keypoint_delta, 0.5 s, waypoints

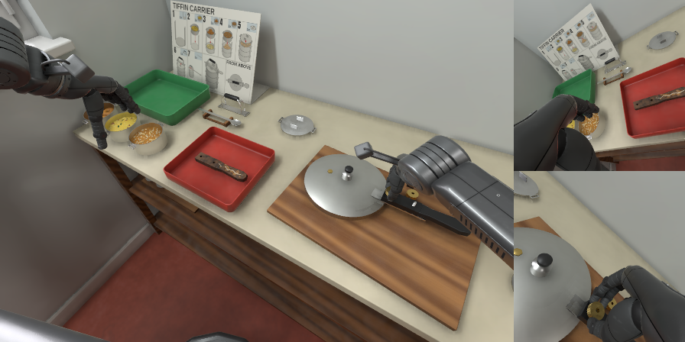R 284 497 363, 0 100 0, 49 0 87, 17, tips 14 30 124, 25 62 126, 6 63 125, -10 41 57, -22 42 52. L -309 316 429, 0 100 0, -22 0 -97, 96, tips 15 12 123, 21 -106 124, 4 -106 125, -13 -107 122, -28 -104 102. Base. Camera 1368, -5 75 67, 100 7 0

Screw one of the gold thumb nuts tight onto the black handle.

R500500500497499534505499468t504521493i498488496m499490496r500501499l500501499 L500500501499501499499501499 B500500500
